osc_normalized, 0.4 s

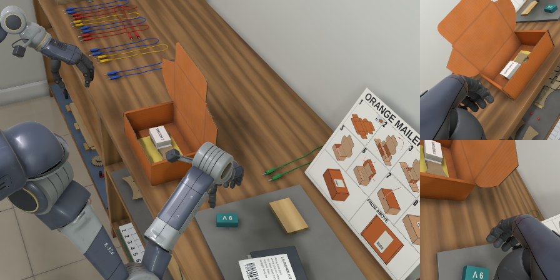R 483 -335 913, 0 0 -100, 94 35 0, 60, tips 15 9 124, 21 84 125, 4 84 125, -12 85 122, -28 87 110. L 501 203 981, 9 -11 -99, -62 77 -14, 57, tips 15 -10 124, 21 -83 125, 4 -82 125, -12 -84 122, -27 -85 109. Base. Camera -314 -895 1925, 61 45 -65, 62 -78 4

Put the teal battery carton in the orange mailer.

[0.023, -0.112, -0.085, -0.001, 0.005, 0.402, -0.25, 0.000, 0.000, 0.000, 0.000, 0.000, 0.000, 0.000, 0.000, 0.000, 0.000, 0.000, 0.000, 0.000, 0.000, 0.000, 0.000, 0.000, 0.000, 0.000, 0.000, 0.000, -0.20, 0.000, 0.000, 0.000, 0.000, 0.000, 0.000, 0.000, 0.000, 0.000, 0.000, 0.000, 0.000, 0.000, 0.000, 0.000, 0.000, 0.000, 0.000]
